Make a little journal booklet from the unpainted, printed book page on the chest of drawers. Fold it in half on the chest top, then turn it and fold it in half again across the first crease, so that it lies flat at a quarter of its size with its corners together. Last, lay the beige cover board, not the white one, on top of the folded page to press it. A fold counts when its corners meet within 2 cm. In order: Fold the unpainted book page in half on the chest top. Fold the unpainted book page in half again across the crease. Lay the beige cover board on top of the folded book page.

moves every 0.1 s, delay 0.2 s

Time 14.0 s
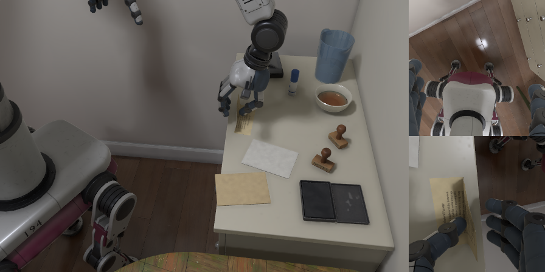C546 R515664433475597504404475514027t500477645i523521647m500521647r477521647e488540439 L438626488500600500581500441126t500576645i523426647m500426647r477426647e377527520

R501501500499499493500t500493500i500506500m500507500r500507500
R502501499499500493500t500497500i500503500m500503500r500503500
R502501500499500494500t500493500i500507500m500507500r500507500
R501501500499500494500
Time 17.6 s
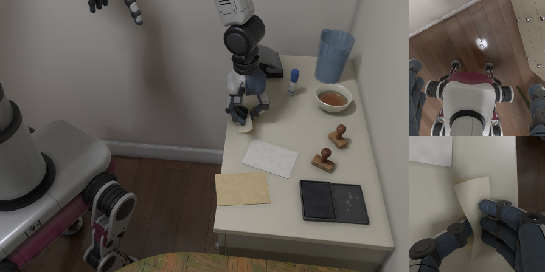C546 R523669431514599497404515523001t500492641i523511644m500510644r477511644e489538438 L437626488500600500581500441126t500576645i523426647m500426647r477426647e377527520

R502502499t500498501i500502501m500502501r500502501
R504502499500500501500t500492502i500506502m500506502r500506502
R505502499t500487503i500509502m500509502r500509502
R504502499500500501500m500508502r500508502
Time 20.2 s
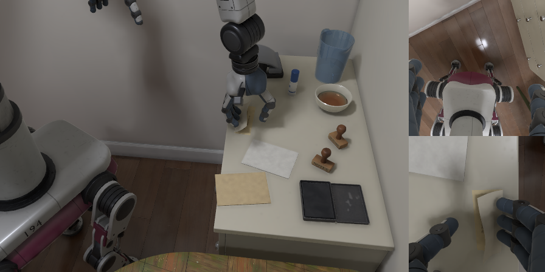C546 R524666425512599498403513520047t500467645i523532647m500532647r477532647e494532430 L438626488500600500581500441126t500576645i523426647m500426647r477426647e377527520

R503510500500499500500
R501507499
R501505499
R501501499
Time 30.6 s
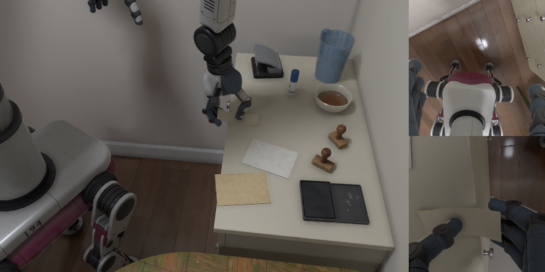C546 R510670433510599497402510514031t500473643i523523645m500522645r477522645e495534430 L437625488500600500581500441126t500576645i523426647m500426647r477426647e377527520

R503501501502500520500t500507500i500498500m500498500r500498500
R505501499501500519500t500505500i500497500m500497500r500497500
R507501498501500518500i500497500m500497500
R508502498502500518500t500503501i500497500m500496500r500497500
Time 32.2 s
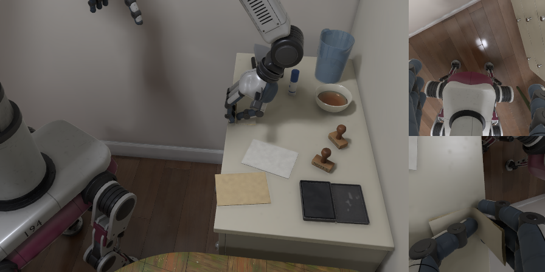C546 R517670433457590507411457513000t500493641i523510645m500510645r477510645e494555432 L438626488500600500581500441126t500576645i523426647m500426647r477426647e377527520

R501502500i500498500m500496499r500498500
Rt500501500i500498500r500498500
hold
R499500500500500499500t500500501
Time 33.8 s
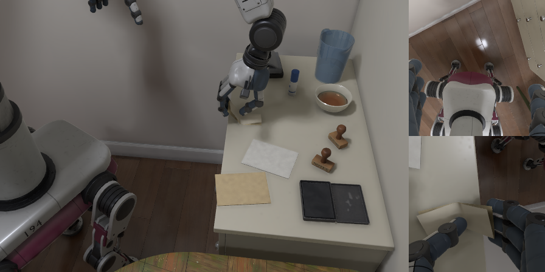C546 R515663433476597504404476515026t500477645i523521647m500521647r477521646e488540439 L438626488500600500581500441126t500576645i523426647m500426647r477426647e377527520

R502497500500499496500t500497500i500502500m500502500r500502500
R501498499499500496500t500491500i500508500m500508500r500508500
R502498500499500495500t500497500i500502500m500502500r500502500
R501498500499500496500t500492500i500508500m500508500r500508500
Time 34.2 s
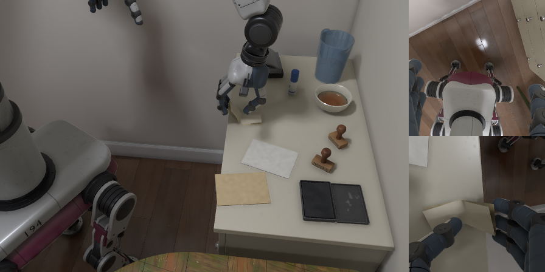C546 R516662433482598503403482514038t500471645i523528647m500527647r477527647e486537440 L438626488500600500581500441126t500576645i523426647m500426647r477426647e377527520

R502498500500500496500t500498500i500502500m500502500r500502500
R502498500500500496500t500492500i500508500m500508500r500508500
R502498500499500496500t500493500
R501499500499500497500
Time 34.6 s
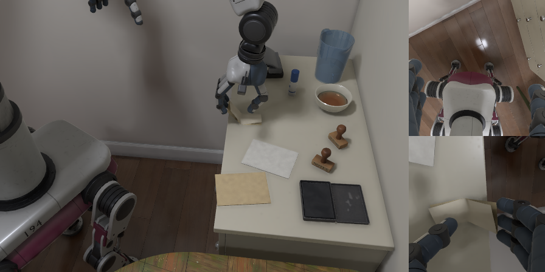C546 R517661432488599502402488514050t500466645i523533647m500533647r477533647e485535441 L438626488500600500581500441126t500576645i523426647m500426647r477426647e377527520

Rr500503500
hold
Rm500501500
Rt500498500i500502500m500503500r500502500
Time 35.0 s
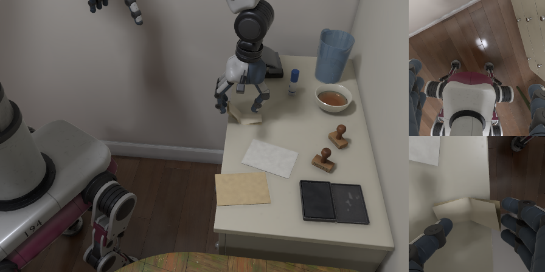C546 R518661432491600501401491514062t500459645i523539647m500539647r477539647e485534442 L438626488500600500581500441126t500576645i523426647m500426647r477426647e377527520

R500501500500499500500t500497500i500503500m500504500r500503500
R500502500500496500500m500502500r500502500
R499502500500495500500t500495500i500505500m500504500r500505500
R499502499500495500500r500504500
R500507499500497501500m500503500
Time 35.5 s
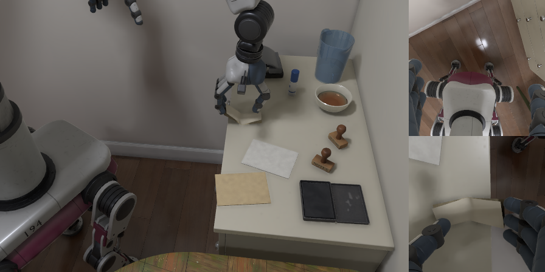C546 R517662432491600500401491510068t500456645i523542647m500542647r477542647e485535442 L438626488500600500581500441126t500576645i523426647m500426647r477426647e377527520

R502514500501498502500t500502500i500498500m500498500r500498500
R503516500501499503500t500504500
R504515499500500504500t500502500i500498500m500499500r500498500
R506509499500500505500t500501500m500499500
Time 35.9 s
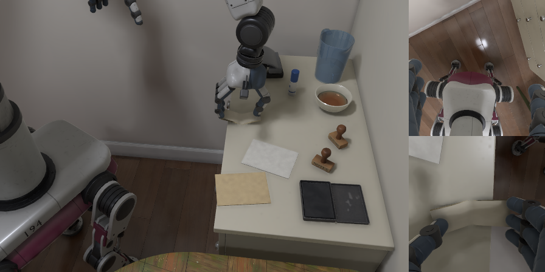C546 R518666432489599501401489506070t500456645i523543647m500543647r477543647e486540441 L438626488500600500581500441126t500576645i523426647m500426647r477426647e377527520

R508503500500500507500t500505500i500497500m500497500r500497500
R509502500501500509500t500508500i500494500m500494500r500494500
R509502499501501509500t500509499i500492499m500492499r500492499
R507502499500500507500t500508499i500492499m500492499r500492499
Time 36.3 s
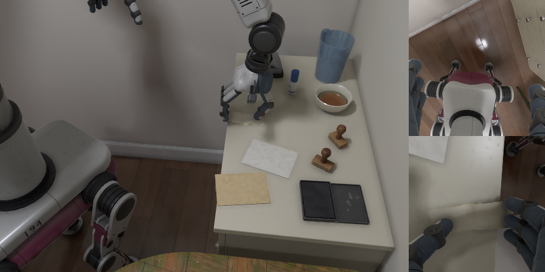C546 R521668432480598501402480506059t500464644i523540647m500540647r477540647e489545439 L437626488500600500581500441126t500576645i523426647m500426647r477426647e377527520

R504502499500500504500t500507499i500492499m500492499r500492499
R503502499500500502500t500506500i500493500m500493500r500493500
R503502499t500505500i500494500m500494500r500494500
R503502500500500502500t500505500i500495500m500495500r500495500
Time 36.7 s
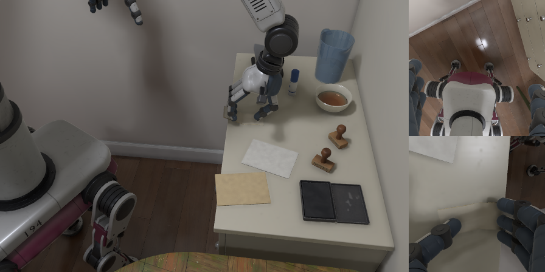C546 R523668432474597502404474507040t500473643i523531646m500530646r477531646e491549437 L438626488500600500581500441126t500576645i523426647m500426647r477426647e377527520

R503502500t500505500i500495500m500495500r500495500
R504502500t500504500i500495500m500495500r500495500
R503502500500500501500t500504500i500495500m500495500r500495500
R503502500t500504500i500495500m500495500r500495500
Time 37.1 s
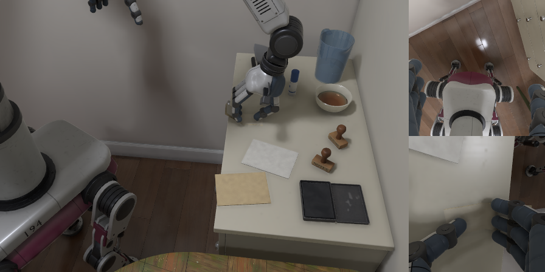C546 R525668432473596501404472506027t500480642i523524646m500524646r477525646e491551436 L438626488500600500581500441126t500576645i523426647m500426647r477426647e377527520

R504502500t500503500
R502502500500500498500t500503500i500496499m500496499r500496499
R499502500500500493500t500495503i500500501m500500501r500500501
R498501500500500493500t500496503i500501501r500501501
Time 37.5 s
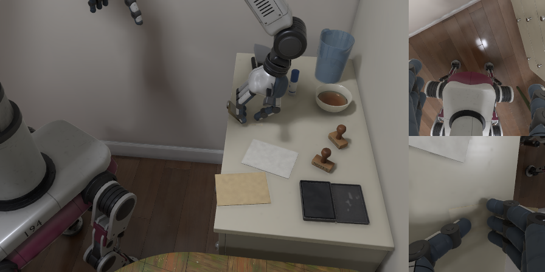C546 R526669432473596501404473506017t500485641i523520645m500519646r477520646e492552435 L438626488500600500581500441126t500576645i523426647m500426647r477426647e377527520

Rt500493504i500501501m500501501r500501501
Rt500493503
R500501500t500491503
R500501500t500490503
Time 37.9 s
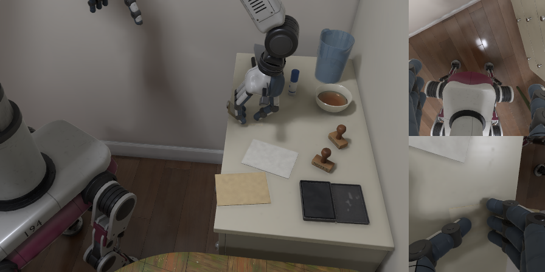C546 R526669432479598501402479507018t500484643i523520646m500520647r477520646e490549437 L438626488500600500581500441126t500576645i523426647m500426647r477426647e377527520

Rt500490503
Rt500490503
Rt500490503
R500503500500500500500t500490503
R500505500500500496500t500490503
R500507500500500492500t500489503
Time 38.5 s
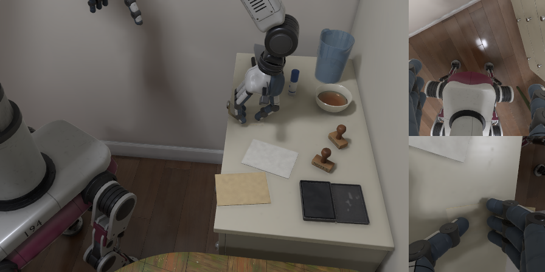C546 R526668432479598501402479507022t500481644i523520646m500520647r477520646e490549437 L437626488500600500581500441126t500576645i523426647m500426647r477426647e377527520

R499507501499500488500
R499507501499500485500
R499507501500500483500t500487504
R498506500499500484500
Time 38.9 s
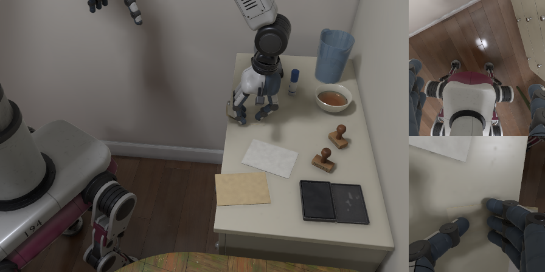C546 R526669432493600501400493507021t500481644i523520646m500520647r477520646e487544440 L437626488500600500581500441126t500576645i523426647m500426647r477426647e377527520

R499505499499500490500t500489503
Rt500498499i500504501m500504501r500504501
R502506499t500504498i500505501m500506501r500505501
R504506499t500503498i500509502m500509502r500508502
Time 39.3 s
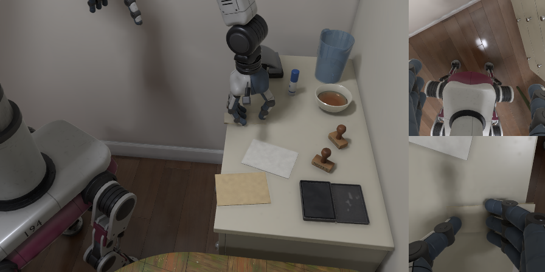C546 R525669432511599500401511507032t500469648i523519646m500519645r477519646e489538438 L437626488500600500581500441126t500576645i523426647m500426647r477426647e377527520

R505506499i500510502m500510502r500510502
R505506499t500499499i500511502m500511502r500511502
R504506499t500497499i500512501m500512501r500512501
R504506499i500511501m500511501r500511501
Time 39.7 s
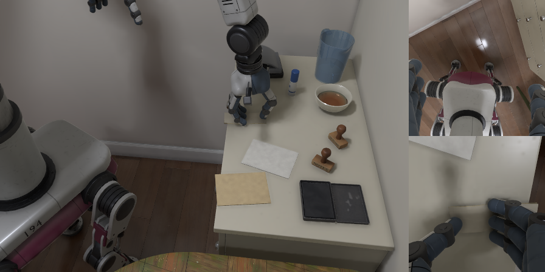C546 R526669432511599500401511507034t500472646i523524646m500524646r477524646e488539439 L437626488500600500581500441126t500576645i523426647m500426647r477426647e377527520

R504506499t500495500i500513501m500513501r500513501
R503506499t500495500i500513501m500513501r500512501
R503506499t500494500i500514501m500514501r500514500
R503506499t500495500i500513501m500513501r500513500
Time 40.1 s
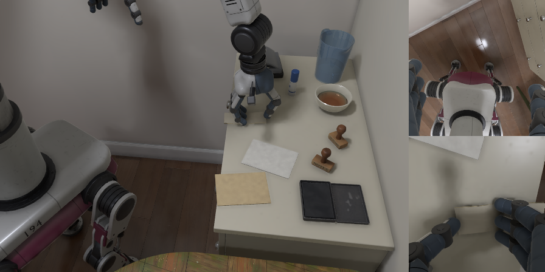C546 R529668432511599500401511507046t500469645i523532646m500532646r477532646e488540439 L437626488500600500581500441126t500576645i523426647m500426647r477426647e377527520

R503506499t500494500i500514501m500514501r500513500
R502506500
Rm500508501r500506501
Ri500507501m500505501r500503501
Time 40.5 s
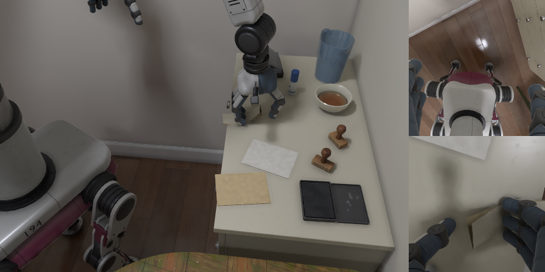C546 R530668431510599500401510507062t500463645i523541646m500542646r477544646e488541439 L437626488500600500581500441126t500576645i523426647m500426647r477426647e377527520

R500507500500500498500i500505501m500503501r500500501
Ri500503501m500501501r500499501
Ri500502501m500500501r500497501
R500507501t500497500r500498500
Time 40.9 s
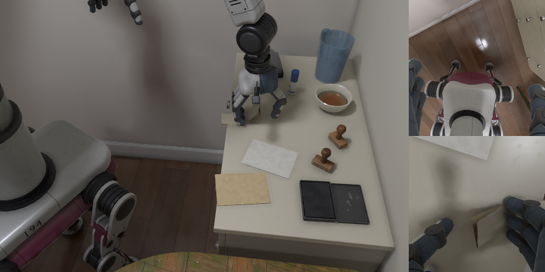C546 R530668431510599500401510507065t500461645i523543647m500544646r477545647e488541439 L437626488500600500581500441126t500576645i523426647m500426647r477426647e377527520

R501504501r500498500
R502500500t500496500i500504500m500502501r500499500
R502497500
R500493501t500495500i500506499m500504500r500502500
R490486502500497499500i500501500m500502500
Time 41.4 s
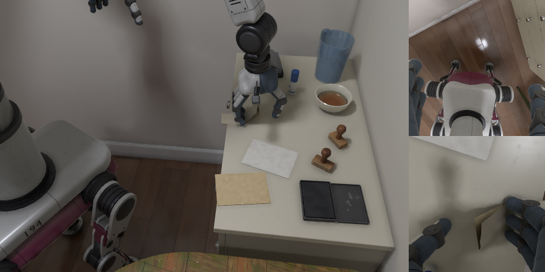C546 R530668431511599499401511507070t500458645i523545647m500545647r477543647e488540439 L438626488500600500581500441126t500576645i523426647m500426647r477426647e377527520

R478481503500495500500t500494500i500501500m500502499r500504500e499470495
R472483502500496504500t500495500i500501500m500502499r500504500e494475500
R471490501500499509500t500495500i500502500m500503500r500504500e490489507
R476501500499500509500t500494500i500504500m500504500r500505500e492502508
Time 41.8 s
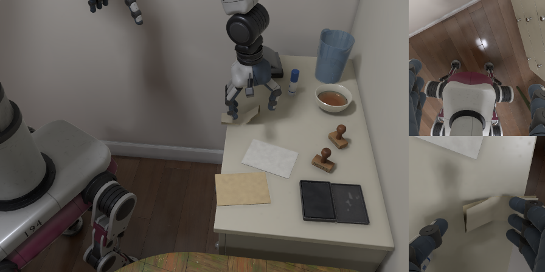C546 R523661432510600500400510502077t500452645i523547647m500547647r477547647e487530438 L438625488500600500581500441126t500576645i523426647m500426647r477426647e377527520

R483510499499500507500e498509504
R493516499t500497500e502516502
R502519499
R506517500500500501500m500501500
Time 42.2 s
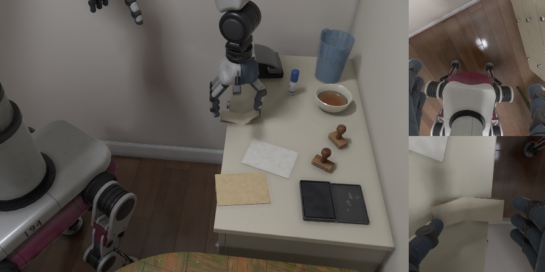C546 R515664432500600500400500502086t500447645i523551647m500551647r477551647e485532440 L438626488500600500581500441126t500576645i523426647m500426647r477426647e377527520

R506514500500500502500t500502500m500500499
R506509500500500503500t500506500i500498500m500498500r500498500
R505506500500500504500t500502500
Rt500503500
